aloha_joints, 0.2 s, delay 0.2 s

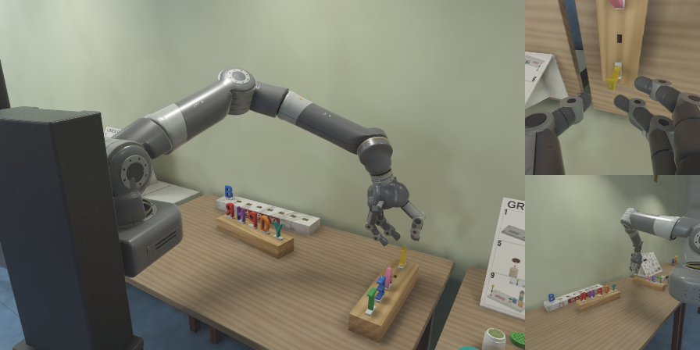R joints 10 69 -60 82 -94 -54 33, 563 -539 154, 17 -31 -93, 26 93 -27, 31, tips 0 -42 176, 30 39 178, 0 12 178, -30 38 178. Torso joints 853. Camera -528 -602 680, 86 39 -32, 41 -91 -2
[0.175, 1.207, -1.044, 1.424, -1.644, -0.937, 0.567, 0.21, 0.000, -0.042, 0.176, 0.030, 0.039, 0.178, 0.000, 0.012, 0.178, -0.030, 0.038, 0.178, 0.853]

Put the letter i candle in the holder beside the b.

[0.178, 1.260, -1.029, 1.424, -1.590, -0.902, 0.525, 0.21, 0.000, -0.042, 0.176, 0.030, 0.039, 0.178, 0.000, 0.013, 0.178, -0.030, 0.039, 0.178, 0.852]
